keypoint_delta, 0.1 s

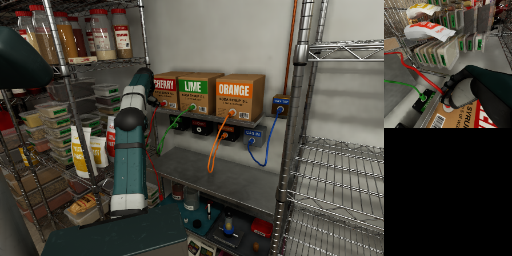R -199 300 1110, 52 73 44, -75 14 65, 7, tips 15 36 124, 24 57 126, 6 58 125. Base. Camera 1513, -2 37 93, 100 4 0

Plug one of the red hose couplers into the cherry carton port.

R500500500496501504506499496t500504500i500494500m500498500 B500500500
